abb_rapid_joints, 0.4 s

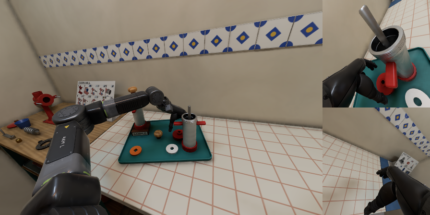R joints 117 43 -63 94 -103 104 -134, 528 -219 1140, -1 0 -100, 100 0 -1, 96, tips 15 -12 123, 21 106 124, 4 106 125, -13 107 122, -28 104 102. L joints 132 76 -119 99 98 -55 0, 525 398 923, 1 0 -100, -94 35 -1, 90, tips 15 6 125, 24 -99 126, 7 -99 126, -10 -40 66, -21 -39 60. Torso joints 190. Head 47 21. Camera 138 69 1302, 58 68 -46, 72 -69 -11
T_ROB_R: MoveAbsJ [117.0,42.9,-63.1,93.9,-102.9,104.5,-134.0], vmax, fine, tool0;
T_ROB_R: g_MoveTo 96.0;
T_ROB_R: Set_thumb [14.9,-12.0,123.1];
T_ROB_R: Set_index [21.1,105.6,124.2];
T_ROB_R: Set_middle [3.9,106.3,125.3];
T_ROB_R: Set_ring [-12.5,106.7,121.6];
T_ROB_R: Set_little [-28.1,104.4,102.2];
T_ROB_L: MoveAbsJ [131.9,76.0,-119.1,98.7,97.7,-54.6,0.3], vmax, fine, tool0;
T_ROB_L: g_MoveTo 90.4;
T_ROB_L: Set_thumb [14.9,6.0,124.8];
T_ROB_L: Set_index [23.6,-99.3,125.6];
T_ROB_L: Set_middle [6.5,-99.5,125.6];
T_ROB_L: Set_ring [-10.2,-40.2,66.1];
T_ROB_L: Set_little [-21.0,-38.7,59.8];
Set_torso [189.5];
Set_head [46.6,21.1];

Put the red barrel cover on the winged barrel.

T_ROB_L: MoveAbsJ [131.6,76.2,-119.7,100.2,93.6,-54.1,7.0], vmax, fine, tool0;
T_ROB_L: g_MoveTo 90.1;
T_ROB_L: Set_thumb [14.9,5.9,124.9];
T_ROB_L: Set_middle [6.5,-99.7,125.5];
T_ROB_L: Set_ring [-10.2,-40.4,65.4];
T_ROB_L: Set_little [-20.7,-38.6,59.9];
